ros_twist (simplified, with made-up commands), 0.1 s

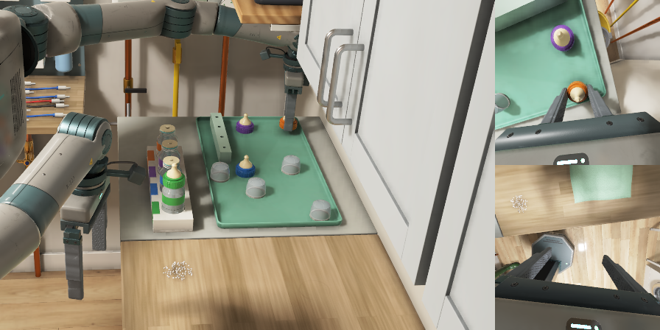R 375 -280 183, 0 0 -100, 0 -100 0, 128. L 673 661 33, 0 0 -100, -8 100 0, 48. Base. Camera 715 -1343 1052, -6 86 -51, 99 12 8

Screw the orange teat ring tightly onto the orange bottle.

right_twist: {linear: {x: 0.000, y: 0.000, z: 0.000}, angular: {x: 0.00, y: 0.00, z: 0.00}}
right_gripper: {position: 0.128}
left_twist: {linear: {x: -0.128, y: -0.126, z: 0.103}, angular: {x: -0.02, y: 0.09, z: 0.85}}
left_gripper: {position: 0.038}
cmd_vel: {linear: {x: 0.000, y: 0.000}, angular: {z: 0.00}}
